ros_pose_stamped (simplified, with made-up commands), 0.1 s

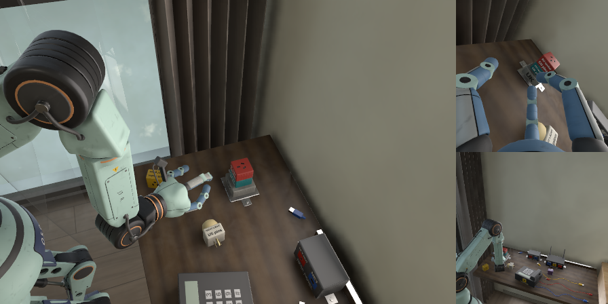R 463 -138 94, 91 22 -36, 28 -95 12, 53, tips 0 -69 147, 15 8 147, -15 9 146. Base. Camera 210 -587 847, 37 51 -78, 84 -54 4
pose: {position: {x: 0.4629, y: -0.1381, z: 0.0936}, orientation: {x: -0.811, y: -0.151, z: -0.564, w: 0.032}}
gripper: {position: 0.0527}
thumb: {thumb_x: 0.0000, thumb_y: -0.0688, thumb_z: 0.1468}
index: {index_x: 0.0149, index_y: 0.0085, index_z: 0.1469}
middle: {middle_x: -0.0149, middle_y: 0.0085, middle_z: 0.1464}
base: {forward: 0.0000, left: 0.0000, turn_left: 0.000}

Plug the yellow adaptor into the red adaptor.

pose: {position: {x: 0.4420, y: -0.1276, z: 0.0914}, orientation: {x: -0.827, y: -0.207, z: -0.519, w: 0.062}}
gripper: {position: 0.0534}
index: {index_x: 0.0147, index_y: 0.0081, index_z: 0.1464}
middle: {middle_x: -0.0152, middle_y: 0.0090, middle_z: 0.1461}
base: {forward: 0.0000, left: -0.0001, turn_left: 0.000}
